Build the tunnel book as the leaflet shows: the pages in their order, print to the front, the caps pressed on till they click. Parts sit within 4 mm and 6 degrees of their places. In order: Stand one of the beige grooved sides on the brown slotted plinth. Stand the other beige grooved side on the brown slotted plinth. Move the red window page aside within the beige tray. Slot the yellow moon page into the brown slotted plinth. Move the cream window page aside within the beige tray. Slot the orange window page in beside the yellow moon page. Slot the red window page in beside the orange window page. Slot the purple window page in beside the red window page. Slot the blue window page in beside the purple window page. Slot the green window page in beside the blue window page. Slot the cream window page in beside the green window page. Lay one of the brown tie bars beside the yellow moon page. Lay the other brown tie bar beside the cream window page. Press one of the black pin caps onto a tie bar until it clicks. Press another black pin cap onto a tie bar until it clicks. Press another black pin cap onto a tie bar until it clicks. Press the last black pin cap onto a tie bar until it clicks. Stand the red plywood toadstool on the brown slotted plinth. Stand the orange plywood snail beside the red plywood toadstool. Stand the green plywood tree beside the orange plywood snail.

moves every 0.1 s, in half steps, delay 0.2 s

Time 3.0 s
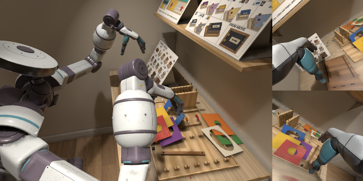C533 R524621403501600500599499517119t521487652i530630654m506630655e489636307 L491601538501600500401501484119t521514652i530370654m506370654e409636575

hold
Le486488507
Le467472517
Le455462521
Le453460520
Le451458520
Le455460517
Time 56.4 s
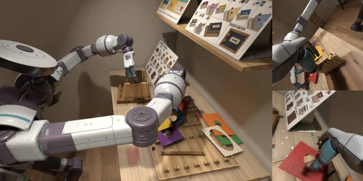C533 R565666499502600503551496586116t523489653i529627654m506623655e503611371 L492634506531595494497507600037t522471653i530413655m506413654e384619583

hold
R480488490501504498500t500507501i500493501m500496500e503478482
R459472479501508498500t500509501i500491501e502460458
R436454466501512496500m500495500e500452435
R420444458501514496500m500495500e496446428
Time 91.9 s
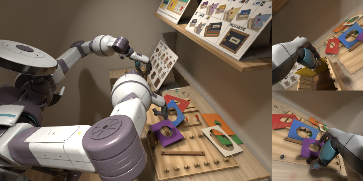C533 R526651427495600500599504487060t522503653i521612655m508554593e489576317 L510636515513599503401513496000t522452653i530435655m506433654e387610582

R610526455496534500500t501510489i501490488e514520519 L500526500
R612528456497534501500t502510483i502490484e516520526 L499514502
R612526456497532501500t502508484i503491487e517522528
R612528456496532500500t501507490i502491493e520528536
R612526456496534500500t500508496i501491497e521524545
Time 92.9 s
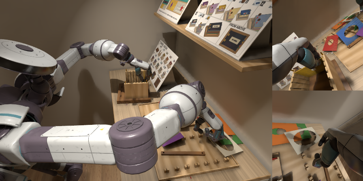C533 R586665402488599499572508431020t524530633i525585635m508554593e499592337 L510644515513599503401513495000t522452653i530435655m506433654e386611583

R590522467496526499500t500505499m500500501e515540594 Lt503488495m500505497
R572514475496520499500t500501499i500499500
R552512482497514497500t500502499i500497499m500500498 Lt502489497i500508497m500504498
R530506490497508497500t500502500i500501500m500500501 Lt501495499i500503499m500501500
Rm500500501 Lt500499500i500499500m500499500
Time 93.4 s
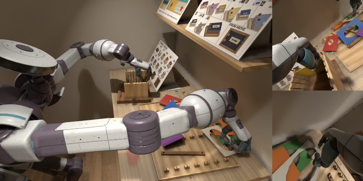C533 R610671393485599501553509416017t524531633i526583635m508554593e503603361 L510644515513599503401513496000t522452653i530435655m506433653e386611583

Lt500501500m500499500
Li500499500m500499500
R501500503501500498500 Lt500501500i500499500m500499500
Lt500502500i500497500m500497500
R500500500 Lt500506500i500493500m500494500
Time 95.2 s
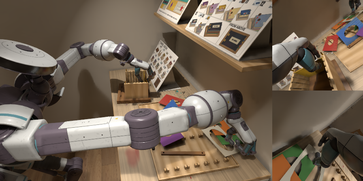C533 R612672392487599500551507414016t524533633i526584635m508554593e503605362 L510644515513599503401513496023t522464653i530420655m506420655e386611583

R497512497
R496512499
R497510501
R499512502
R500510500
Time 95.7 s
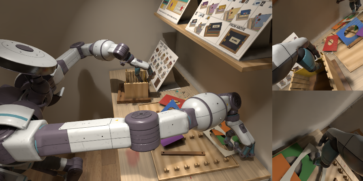C533 R612676392487599500551507414016t524533633i526584635m508554593e503606361 L510643515513599503401513496023t522464653i530420655m506420655e386611583

R498508499
hold
hold
R500500500
hold
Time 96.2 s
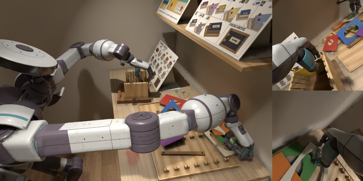C533 R612678392487599500551507414016t524533633i526584635m508554593e503607361 L510644515513599503401513496023t522464653i530420655m506420655e386611583

Rt500501500i500499500
Rt500504500i501496500
Rt500505500i501495500
Ri501495500
Ri500495500
Ri500495500
Rt500501500i500495500
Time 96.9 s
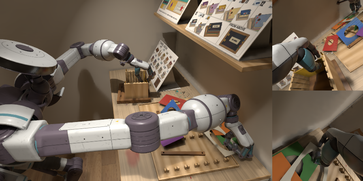C533 R612678392487599500551507414008t524538633i527578635m508554593e503607361 L510644515513599503401513496023t522464653i530420655m506420655e386611583

Rt500502500i501495500
Rt500504500i501495500
Rt500504500i500501500
Rt500501499i500499499m500500499
Rt500503498i500497498m500500497
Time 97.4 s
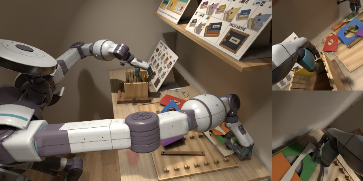C533 R612677392487599500551507414004t524539634i527573636m508554593e503607361 L510643515513599503401513496023t522464653i530420655m506420655e386611583

Rt500502498m500499496
Rt501503498i501495498m500500496
Ri501496499m500500496
Rm500500496
Rm500500497
hold
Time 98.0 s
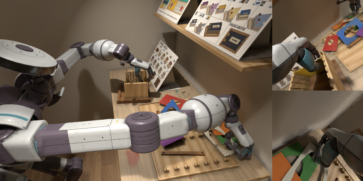C533 R612678392487599500551507414004t524539633i527572635m508554587e503607361 L510644515513599503401513496023t522464653i530420655m506420655e386611583

hold
R503490499
R504478500
R504468501
R502464501
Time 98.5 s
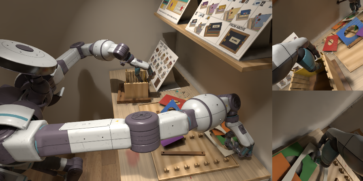C533 R612675392487599500551507414004t524539633i527572636m508554585e503606362 L510644515513599503401513496023t522464653i530420655m506420655e386611583

R500458500
R496458499e498472495
R477470489500500496500e496458449
R456486476499500491500
R435498464498502488500
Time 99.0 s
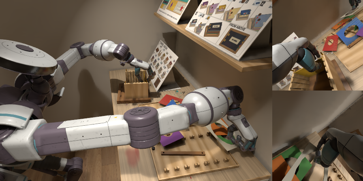C533 R610665391488599500551506414004t524539633i527572636m509554585e503599357 L510644516513599503401513496023t522464653i530420655m506420655e386611583

R424506459498502488500
R423510461500500489500e472472390 Le500498500
R430510466500500489500e472478407
R448516475498500493500e479490438
R471524486e490502470 L500502500
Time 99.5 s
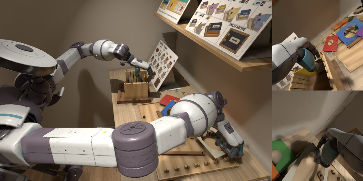C533 R592666381501600498551497414004t524539633i527572636m509554585e497591327 L510643515513599503401513496023t522464653i530420655m506420655e386611583

R489530496500500500500
R498530499m500500499
R500522500t500502499i500498499
R500508500t500499500i500501500m500500501
Rm500500501
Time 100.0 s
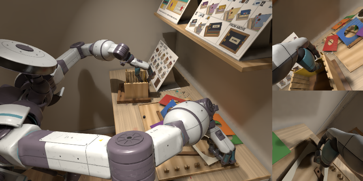C533 R588673379503600497551496414004t524539633i527572636m509554585e496593323 L510644515513599503401513496023t522464653i530420655m506420655e386611583

Rt500499500
Rt500499500i500502500
Rt500498500i500502500
Rt500493501i499506500m500500501
Rt500492501i498509500m500500504
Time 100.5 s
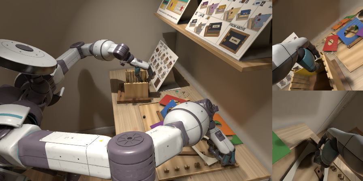C533 R588673379503600497551496414006t524538633i527574636m509554585e496593323 L510644515513599503401513496023t522464653i530420655m506420655e386611583

Rt500495500m500500505
Rm500500505
Rt500502500
Rt500502500m500500502
hold
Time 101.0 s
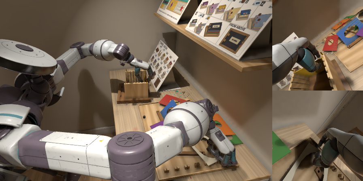C533 R588673379503600497551496414017t524532634i525583636m508554592e496593323 L510644515513599503401513496023t522464653i530420655m506420655e386611583

Rm500500501
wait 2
R500482500
R500462500
R500456500502502501500e494478498
R499464502e496480500
R501480503e499488504
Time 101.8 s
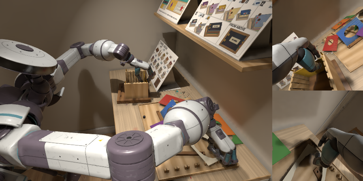C533 R588668379503600498551496414015t524533634i525583636m508554593e495590323 L510644515513599503401513496023t522464653i530420655m506420655e386611583

R502494501
hold
hold
hold
hold
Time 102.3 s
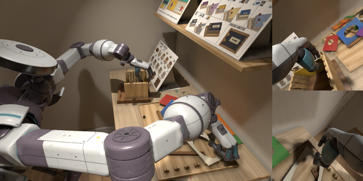C533 R588664380502600498550497413015t524533634i525583636m508554593e495589323 L510644515513599503401513496023t522464653i530420655m506420655e386611583

hold
R505502521500486500500t500497500i500503500 L500486500t500496500i500505500m500504500
R511504543501470503500t500493500i499507500 L500470500t500501500i500499500m500499500
R517506565503458503500t500490502i499510502 L500456500t500504500i500496500m500496500
R520508579503450503500t497490506i498510505e507504520 L500452500
R522508586503444503500t498494504e508506523 L500460500
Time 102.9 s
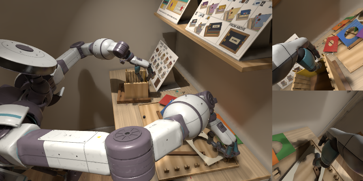C533 R590665388501600499566499425025t524527634i525590636m508554593e496590325 L510638515513599503401513496024t521464653i530420655m506419655e387610583

R522508586505442504500t498497503e508508523 L500470500e504490500
R522512586505442504500e508514523 L500484500e500490500
R524506587505442504500e509518525 Le503494497
R522508586505442504500t501500501e512526529
R523508589505442504500e512526535
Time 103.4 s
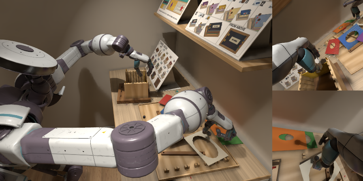C533 R596667411496600500595504469034t522521639i523597641m508554593e498592333 L509631515513599503401513495030t521467653i530417655m506417655e388607582

R522510586506444502500e513532537
R522506582506448502500e512532541
R517506565506458502500e511528539
R512506546504468501500e506520528
R508504524e504512517
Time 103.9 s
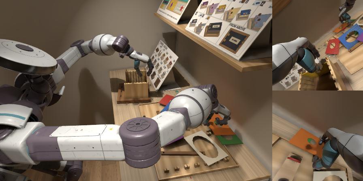C533 R602669433492600499598508517035t523520640i523597641m508554593e502600345 L509631515513599503401513495030t521467653i530417655m506417655e388608582

R503498508503496499500
hold
hold
hold
hold
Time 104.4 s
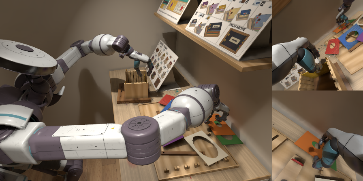C533 R603669436492600500597508524035t523520640i523597641m508554593e502601347 L509631515513599503401513496030t521467653i530417655m506417655e388608582

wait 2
R498502499
R498508499
R498512499502498501500
R498512499
R499510497
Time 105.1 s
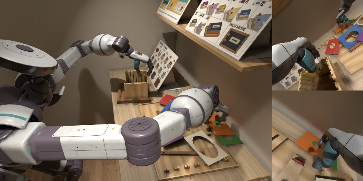C533 R602671436492600500597508525035t523520640i523597641m508554593e502602346 L509631515513599503401513496030t521467653i530417655m506417655e388608582

R496510499
R498510499
R498510499
R500512500
R500512500
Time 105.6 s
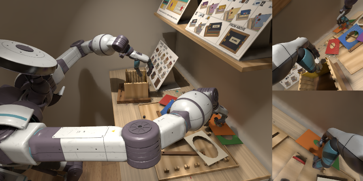C533 R602674436492600500596508525035t523520640i523597641m508554593e502604345 L509631515513599503401513496030t521467653i530417655m506417655e388608582

R500510500
R498508499
R498506499
hold
hold
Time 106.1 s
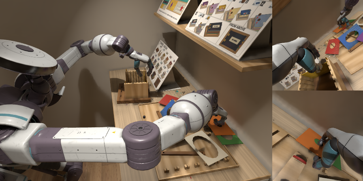C533 R601676436492600500596508525035t523520640i523597641m508554593e502605345 L509631515513599503401513496030t521467653i530417655m506417655e388608582

Rt500500499i500499500
Rt501504493i501496494
Rt501505494i501495495
Ri501495496
Rt501503499i501496499
Ri500496500
Ri500495500
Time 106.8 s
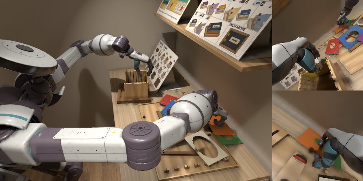C533 R601676436492600500596508525026t524525634i525590635m508554593e502605345 L509631515513599503401513496030t521467653i530417655m506417655e388608582

Rt500502500i501495500
Rt500505500i501495500
Rt500501499i500498499
R500502500t500503499i500497498m500500498
Rt500505498i501494497m500499496
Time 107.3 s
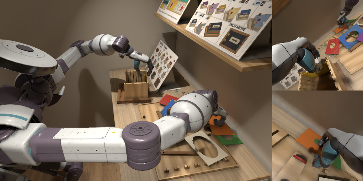C533 R601676436492600500597508525023t524527634i525587636m508554593e502605345 L509631515513599503401513496030t521467653i530417655m506417655e388608582

hold
Rm500500496
Rm500500496
Rm500500496
Rm500500496
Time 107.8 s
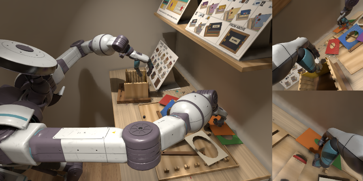C533 R601676436492600500596508525022t525528633i525587636m509554587e502605345 L509631515513599503401513496030t521467653i530417655m506417655e388608582

hold
Rm500500496
hold
R502494501m500501497 L509490495494506500500
R502484501 L519474486486514497500
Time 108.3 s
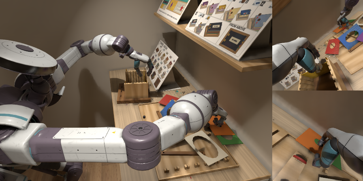C533 R601676436492600500596508525021t525529633i525587636m509554581e502605345 L509631515513599503401513496030t521467653i530417655m506417655e388608582

R504472501 L530458478477524493500
R503462499m500501499e500476504 L540444470467532491500
R502456501 L547438467461536489500
R502452501 L550434466459538488500
R492458503506492502500 L552434467459538488500e538504491
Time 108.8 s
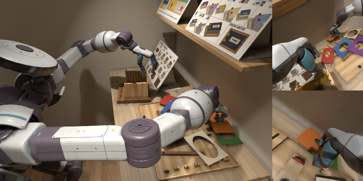C533 R602668436492600500596508525022t525529633i525587635m509555579e502601345 L518619507516596477403520516030t521467653i530417655m506417655e391608582

R480460512516484502500 L553434465458538488500
R468464515523476501500 L553434463458538488500
R463468518527472502500 L554438461459538488500
R462468519529472503500 L555440464459536488500
R462470519529472503500 L555442464461536489500
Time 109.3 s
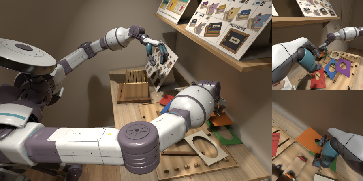C533 R596657439490599513591503541022t525529633i525587635m509555579e500601336 L532600496510579440417540538030t521468653i530417655m506417655e408612577

R462470519530470501500 L545452468467532491500e588532457
R461468521530470501500 L534464475474524494500e568520464
R461468521531470504500e493544474 L519476484484514496500
R461466521531470504500 L507488494493506497500
R461468521530472501500t500501499i501496498m500500502
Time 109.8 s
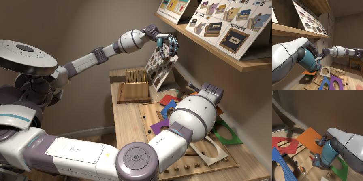C533 R585649446483592534576490564022t525529633i525587635m509555579e499611326 L542588488498561421431556545030t521467653i530417655m506417655e428619567

R463470524530472501500
R465470523529470503500m500499504
R465472523529470503500
R463472524531470504500 L500502500
R463470524531470504500
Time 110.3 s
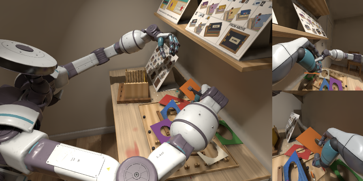C533 R575639452472581551557472577022t525529633i526587635m508555583e498625326 L542587488498560420431557545030t521467653i530417655m506417655e428619567

R463470524529470503500
R462470526529470503500e505538541
R464472525529470503500
R464472525529470503500
R464472527529470503500
